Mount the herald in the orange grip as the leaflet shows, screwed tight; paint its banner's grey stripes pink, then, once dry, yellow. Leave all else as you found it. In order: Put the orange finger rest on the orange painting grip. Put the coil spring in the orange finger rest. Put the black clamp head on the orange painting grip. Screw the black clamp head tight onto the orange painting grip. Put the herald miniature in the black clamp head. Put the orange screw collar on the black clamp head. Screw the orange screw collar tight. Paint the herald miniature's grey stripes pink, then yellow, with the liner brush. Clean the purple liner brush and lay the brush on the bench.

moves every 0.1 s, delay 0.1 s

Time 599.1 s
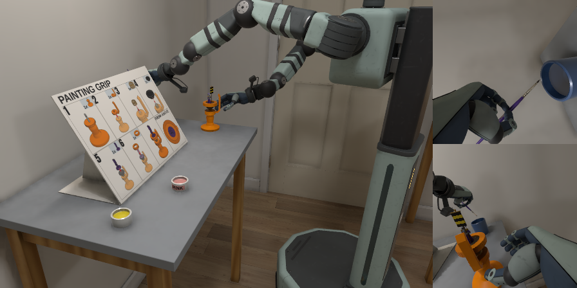C523 R504593563431544442436501577046t513510605i517568606m503568605r489569602e598540614 L428574559426565485534518408000t515469591i516456592m506462553r491464547e526505525

L508482497501499498500
L516473493503497495500
L525470487504496493500
L532465484505495491500
L536463481506493489500
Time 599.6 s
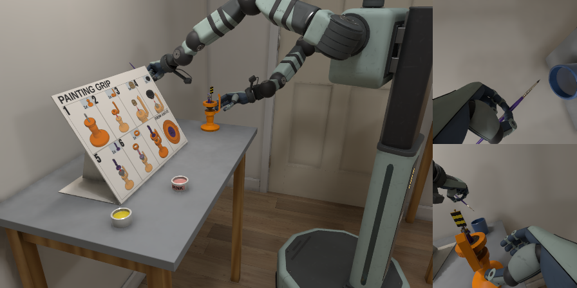C523 R504593563431544442436501577046t513510605i517568606m503568605r489569602e598540614 L434565556430570485538519409000t515469591i516456592m506462553r491464547e530493525

L538465479507493488500
L538471475508492487500
L537483468508492487500
L535498463508491486500
L532512460508492487500
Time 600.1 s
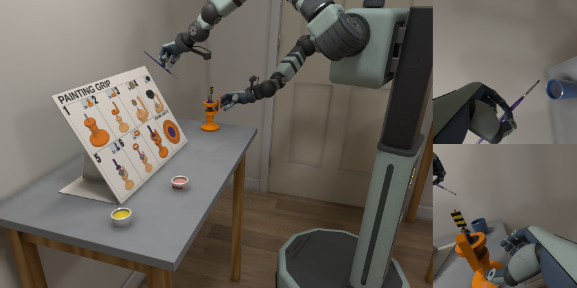C523 R504593563431544442436501577046t513510605i517568606m503568605r489569602e598540614 L453551544448584487553521418000t515469591i516456592m506462553r491464547e542470517

L528522460507492488500
L526526459507493489500
L525527460507493489500
L526528460507492489500
L525528460506492489500
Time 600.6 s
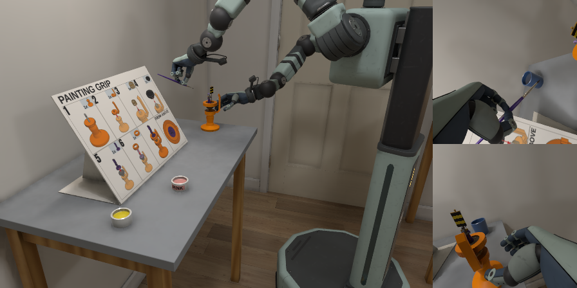C523 R504593563431544442436501577046t513510605i517568606m503568605r489569602e598540614 L468562523468595494568518429000t515469591i516456592m506462553r491464547e539465503

L525528460506493489500
L524529460507493490500
L523530461507492490500
L522531461506492490500
L522532461506492490500
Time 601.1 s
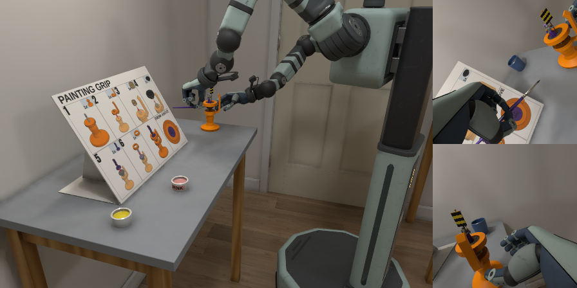C523 R504593563431544442436501577046t513510605i517568606m503568605r489569602e598540614 L481578503487599503580512441000t515469591i516456592m506462553r491464547e530470485

L522532461506493490500
L522532462505493490500
L521533464505493491500
L515534474504495494500
L509534485502497497500
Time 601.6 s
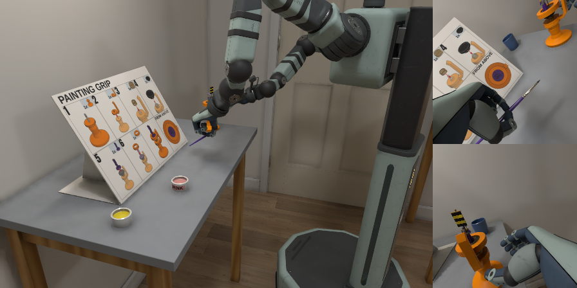C523 R504593563431544442436501577046t513510605i517568606m503568605r489569602e598540614 L492596484504599513588503453000t515469591i516456592m506462553r491464547e522484465

L504528494
L502520499500499499500
L501510500
L501503500
hold
